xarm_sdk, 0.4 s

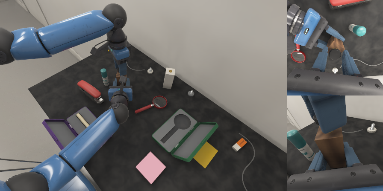R 655 -38 38, 70 63 -34, 67 -74 0, 44. L 652 -42 127, 0 0 -100, 38 92 0, 38. Base. Camera 333 -415 619, 46 35 -82, 64 -77 3
right.set_servo_cartesian([654.5, -38.2, 37.5, -179.4, -70.0, 41.4])
right.set_gripper_position(399)
left.set_servo_cartesian([651.5, -42.0, 127.0, 179.8, -0.2, 157.6])
left.set_gripper_position(347)
base.move(0.0, 0.0, 0.0)

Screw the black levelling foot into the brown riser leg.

right.set_servo_cartesian([654.6, -38.2, 37.4, -179.4, -70.0, 41.5])
right.set_gripper_position(316)
left.set_servo_cartesian([651.4, -41.7, 126.8, 179.8, -0.2, 209.5])
base.move(0.1, -0.2, 0.0)
